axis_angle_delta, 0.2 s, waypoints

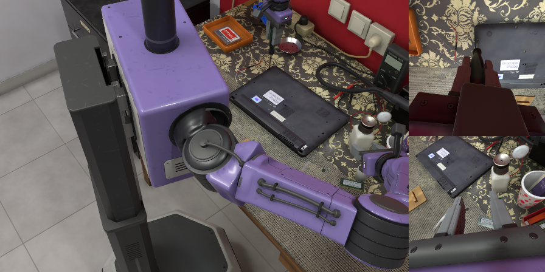R 511 -169 178, 20 79 -58, 97 -24 0, 42. L 496 337 159, 0 0 -100, 15 -99 0, 23. Base. Camera -107 -685 1096, 21 59 -78, 94 -34 -1

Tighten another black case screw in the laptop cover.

right position: 0.0 0.0 0.0
left position: 0.0 0.1 -0.2; rotation: 0.01 -0.01 -1.00 1.8; gripper: 0.0
base: 0.0 0.0 0.0
